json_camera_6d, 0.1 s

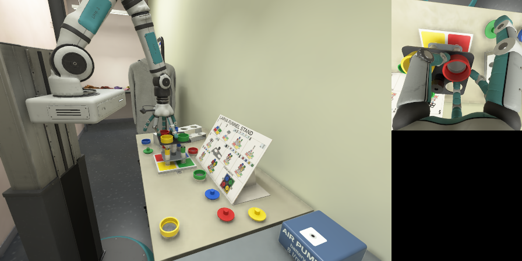R -166 7 934, -2 95 32, 48 -27 84, 55, tips 0 -35 146, 97 -32 140, 22 28 147, -21 29 147, -101 -33 139. Base. Camera 473, 2 -95 -32
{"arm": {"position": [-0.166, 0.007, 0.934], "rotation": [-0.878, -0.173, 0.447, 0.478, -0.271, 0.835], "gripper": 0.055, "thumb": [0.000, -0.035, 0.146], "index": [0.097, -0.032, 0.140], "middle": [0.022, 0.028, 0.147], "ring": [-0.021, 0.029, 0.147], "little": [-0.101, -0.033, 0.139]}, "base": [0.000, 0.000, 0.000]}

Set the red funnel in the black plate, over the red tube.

{"arm": {"position": [-0.166, 0.007, 0.934], "rotation": [-0.878, -0.173, 0.447, 0.478, -0.270, 0.836], "gripper": 0.040, "thumb": [0.000, -0.033, 0.146], "index": [0.097, -0.032, 0.140], "middle": [0.020, 0.026, 0.147], "ring": [-0.019, 0.026, 0.146], "little": [-0.103, -0.033, 0.138]}, "base": [0.000, 0.000, 0.000]}
